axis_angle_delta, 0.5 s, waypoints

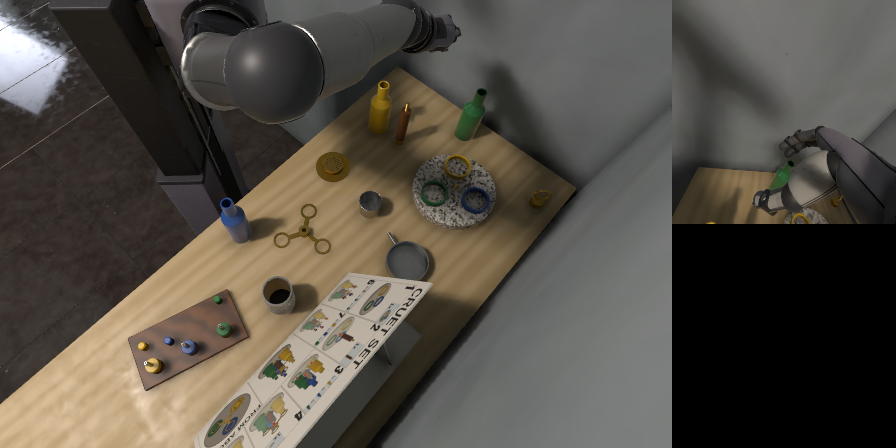R 413 -11 289, -6 46 -89, 96 26 8, 57, tips 13 5 105, 20 76 105, 5 74 105, -8 34 56. Base. Camera 234 -641 873, 1 42 -91, 100 -2 0

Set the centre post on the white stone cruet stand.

position: -0.6 -1.5 -8.4; rotation: -0.74 -0.20 0.65 24.6; gripper: 2.5; thumb: 0.1 1.5 -0.2; index: 0.0 -1.1 0.0; middle: 0.0 -1.0 -0.1; ring: 0.0 0.0 -0.2
base: 0.0 0.0 0.0
